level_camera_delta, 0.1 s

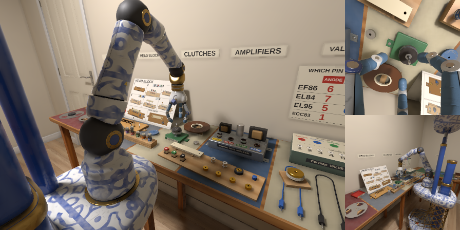R 18 323 794, 1 100 0, -72 1 69, 63, tips 0 -40 146, 34 20 146, -34 20 146. Base. Camera 1220, -2 35 93, 100 4 0

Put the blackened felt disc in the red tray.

R488519511500504500501t500500500i500500500m500500500 B500500500
